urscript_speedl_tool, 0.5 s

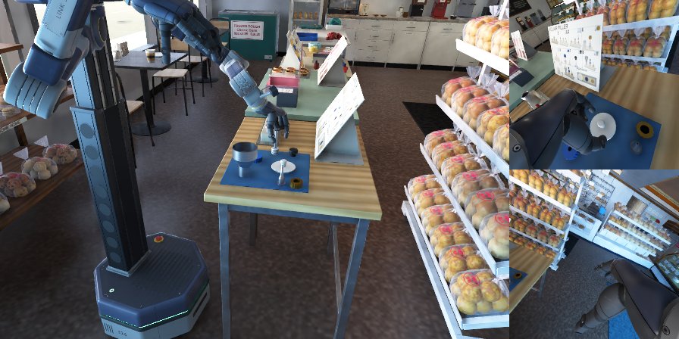R -122 138 721, 23 96 14, 95 -19 -26, 96, tips 15 -12 123, 21 106 124, 4 106 125, -13 107 122, -28 104 102. L 99 494 1139, 20 96 -22, -70 -2 -72, 33, tips 15 -14 124, 15 -79 125, 6 -44 74, -10 -41 66, -22 -39 59. Base. Camera 1460, 1 48 88, 100 -2 0

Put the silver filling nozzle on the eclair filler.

speedl(in_tool([-0.001, 0.000, 0.000, 0.00, 0.00, 0.00]), a=5) # right
rq_move(0) # right
set_thumb([0.000, 0.000, 0.000]) # right
set_index([0.000, 0.000, 0.000]) # right
set_middle([0.000, 0.000, 0.000]) # right
set_ring([0.000, 0.000, 0.000]) # right
set_little([0.000, 0.000, 0.000]) # right
speedl(in_tool([0.083, 0.094, 0.100, 0.01, -0.13, 0.05]), a=5) # left
rq_move(167) # left
set_thumb([0.000, 0.000, 0.000]) # left
set_index([0.000, 0.000, 0.000]) # left
set_middle([0.000, 0.000, 0.000]) # left
set_ring([0.000, 0.000, 0.000]) # left
set_little([0.000, 0.000, 0.000]) # left
set_base([0.000, 0.000, 0.000])
